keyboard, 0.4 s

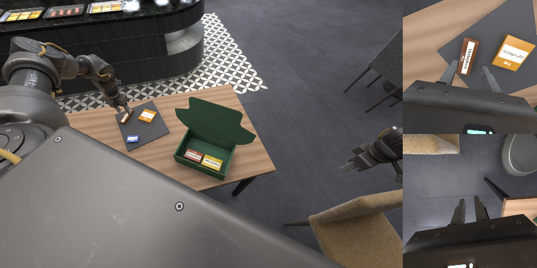R 563 579 208, 0 100 0, -92 0 -39, 20. L -435 679 573, 0 100 0, 97 0 -26, 54. Base. Head 26 58. Camera 749, 0 85 53, 100 0 0

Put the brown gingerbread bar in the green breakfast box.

L> a5 f1 w4 e1
